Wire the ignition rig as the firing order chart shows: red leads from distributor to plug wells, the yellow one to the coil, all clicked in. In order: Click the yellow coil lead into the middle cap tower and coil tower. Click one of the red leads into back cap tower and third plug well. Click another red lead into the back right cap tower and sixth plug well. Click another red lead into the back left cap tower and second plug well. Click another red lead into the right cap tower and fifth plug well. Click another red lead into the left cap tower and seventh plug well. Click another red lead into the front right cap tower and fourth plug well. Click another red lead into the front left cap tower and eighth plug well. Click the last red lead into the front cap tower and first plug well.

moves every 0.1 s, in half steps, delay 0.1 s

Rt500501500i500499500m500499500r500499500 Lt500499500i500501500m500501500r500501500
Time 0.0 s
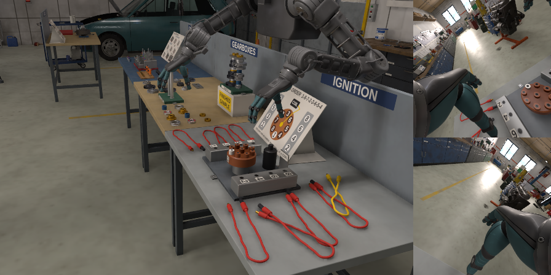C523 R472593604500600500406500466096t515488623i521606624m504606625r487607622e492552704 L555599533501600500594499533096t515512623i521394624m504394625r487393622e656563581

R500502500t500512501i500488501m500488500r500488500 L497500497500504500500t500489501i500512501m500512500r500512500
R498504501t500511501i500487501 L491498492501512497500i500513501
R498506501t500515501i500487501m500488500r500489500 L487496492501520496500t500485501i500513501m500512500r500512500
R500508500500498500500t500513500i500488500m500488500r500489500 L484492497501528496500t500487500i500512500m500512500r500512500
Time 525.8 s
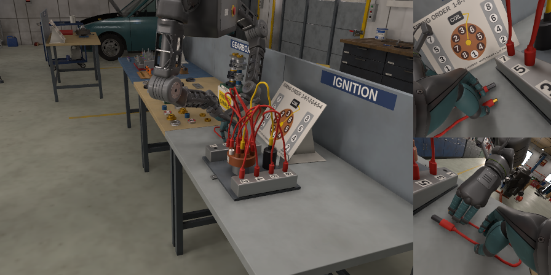C523 R537662660503599490404500473029t515525625i521568626m504568625r488569622e569549735 L532666635504599485404500473025t515473624i521433626m504433625r487433621e465584568

L501526496
L499518498
L500510500
hold
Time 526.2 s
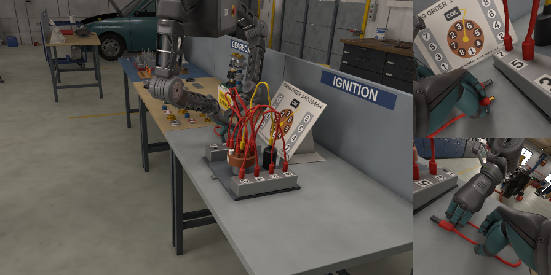C523 R537662660503599490404500473029t515525625i521568626m504568625r488569622e569549735 L532670635504599486404500473024t515473624i521433626m504435624r487433621e466584568

hold
Lm500497502
hold
L500504500t500494500i500507500m500503501r500504500
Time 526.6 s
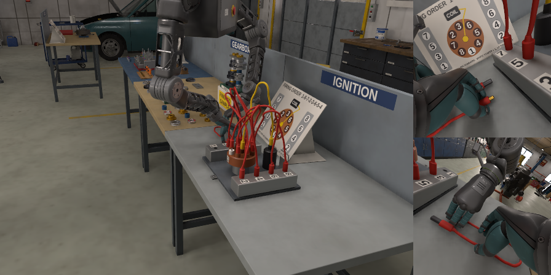C523 R537662660503599490404500473029t515525625i521568626m504568625r488569622e569549735 L532670635504599486404500473024t515473625i521433626m504435625r487433621e466584568

L500506500m500504501
L499508498i500507500r500505500
Lt500495500i500507500m500504501r500505500
Lt500500499i500502500m500504501
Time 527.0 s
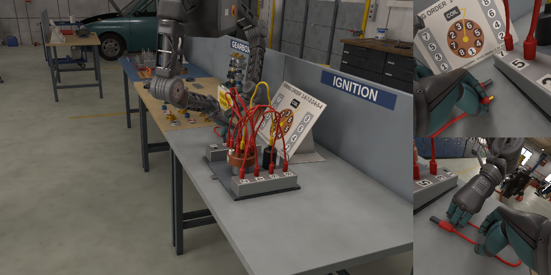C523 R537662661503599490404500473029t515525625i521568626m504568625r488569622e569549735 L533670635505599486404501473014t515469625i521440626m504440625r487438621e466584569

Li500501499r500505500
Lt500493498i500507498m500499500r500508500
Lt501483496i500511497m500500499
L492504496t502475492i499515495m500503498
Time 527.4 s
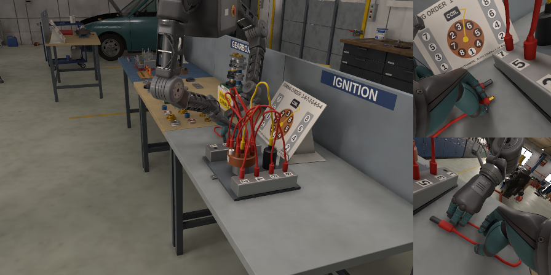C523 R537662661503599490404500473029t515525625i521568626m504568625r488569622e569549735 L533670635504599486404501473011t515468624i521442626m504440624r487446622e466584569

L492496496t502475491i499516493m500505498
L495492497i499517493
hold
hold
